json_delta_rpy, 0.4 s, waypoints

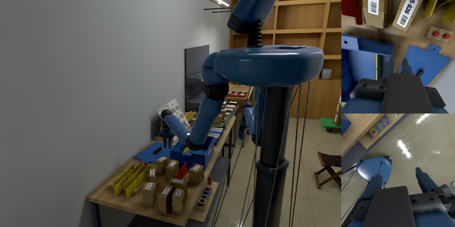R 285 -403 992, 6 -5 -100, 0 -100 5, 94. L 541 122 990, 0 0 -100, 89 46 0, 24. Base. Camera -623 1128 1700, 71 -64 -30, -67 -74 -2

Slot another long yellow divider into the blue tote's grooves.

{"right": {"position": {"x": 0.1, "y": 0.4, "z": 0.1}}, "left": {"position": {"x": -0.9, "y": 163.3, "z": 0.1}, "rotation": {"roll": 0.2, "pitch": 0.1, "yaw": -1.0}}, "base": {"forward": 0.0, "left": -0.3, "turn_left": 0.0}}
